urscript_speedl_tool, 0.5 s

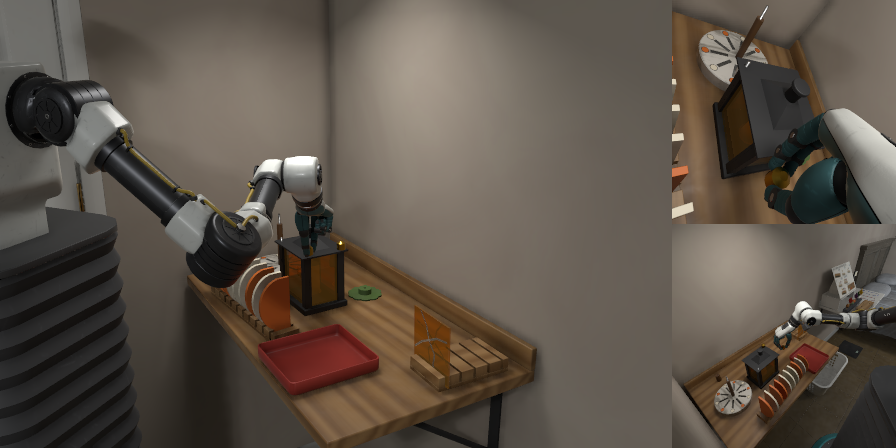R -69 477 1336, 0 100 0, 16 0 99, 14, tips 16 31 124, 24 59 126, 7 60 125, -10 43 56, -22 42 51. Base. Camera 666, 0 30 95, 100 1 0

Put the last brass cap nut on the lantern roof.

speedl(in_tool([0.074, 0.117, -0.037, 0.01, 0.00, -1.22]), a=5)
rq_move(254)
set_thumb([0.000, 0.000, 0.000])
set_index([0.000, 0.000, 0.000])
set_middle([0.000, 0.000, 0.000])
set_ring([0.000, 0.000, 0.000])
set_little([0.000, 0.000, 0.000])
set_base([0.000, 0.000, 0.000])
